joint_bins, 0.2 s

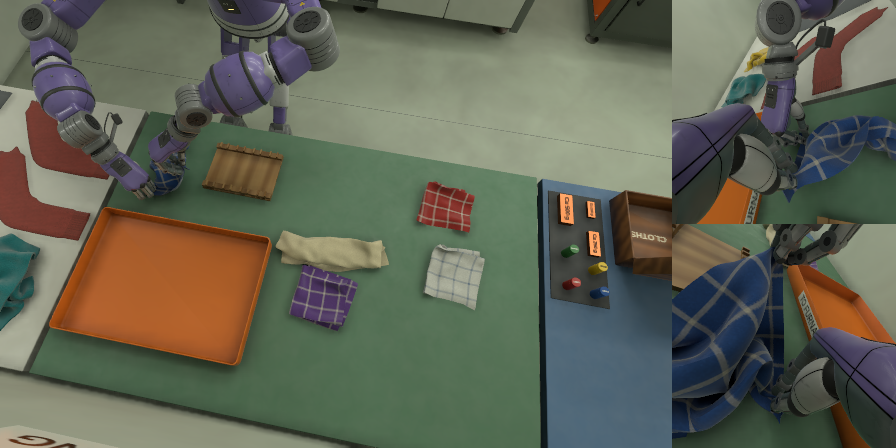R joints 96 40 -80 79 90 -48 -27, 588 -118 16, -1 -1 -100, 51 86 -1, 0, tips 15 38 126, 21 53 126, 4 52 126, -13 47 122. L joints 127 29 -108 93 96 -39 1, 550 -8 124, 0 0 -100, -48 87 1, 0, tips 15 -38 125, 22 -50 125, 4 -49 126, -12 -47 122. Torso joints 398. Base. Camera 991 465 971, -38 -5 -93, -17 99 2

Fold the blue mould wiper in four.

128 128 128 128 128 128 128 0 128 128 128 128 128 128 128 128 128 128 128 128 128 128 128 128 128 128 128 0 128 128 128 128 128 128 128 128 128 128 128 128 128 128 128 128
